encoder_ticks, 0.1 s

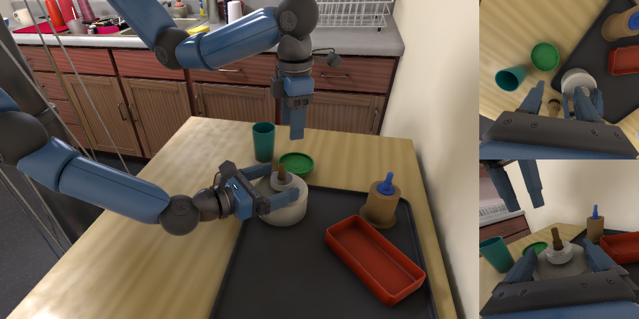R joints -15 24 46 104 -43 66, 646 92 91, 55 83 -10, 84 -55 0, 90. L joints -3 38 74 0 -112 -140, 639 183 177, 1 0 -100, 60 -80 0, 56. Torso joints 845. Base. Camera 820 -355 512, -41 69 -60, 88 47 -6
1874,2316,2572,3234,1561,2798,90,2010,2484,2888,2046,774,457,56,845,0,0,2048

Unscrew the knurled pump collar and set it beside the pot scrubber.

1873,2322,2547,3219,1570,2799,90,1952,2512,2829,2048,805,282,56,844,0,0,2048
